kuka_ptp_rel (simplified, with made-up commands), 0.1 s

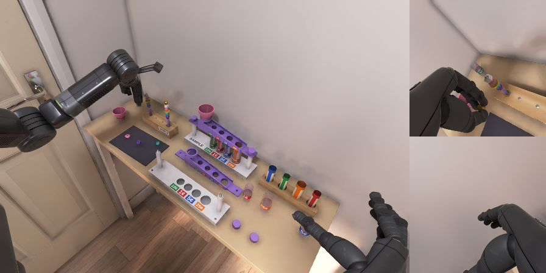R joints 0 32 3 131 -148 40 -105, 470 -214 337, 58 76 -29, 81 -53 24, 96, tips 15 -12 123, 21 106 124, 4 106 125, -13 107 122, -28 104 102. L joints 23 39 -4 92 7 -97 62, 471 507 149, 0 -1 -100, -41 -91 0, 4, tips 16 -37 125, 24 -55 126, 6 -57 126, -10 -41 61, -21 -40 55. Torso joints 388. Base. Camera 189 -222 659, 47 56 -68, 77 -64 2

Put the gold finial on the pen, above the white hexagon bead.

L: PTP_REL {A1 3.32, A2 -0.83, A3 -0.62, A4 -3.41, A5 -1.89, A6 -1.17, A7 1.63}
L: GRIP(0.0)
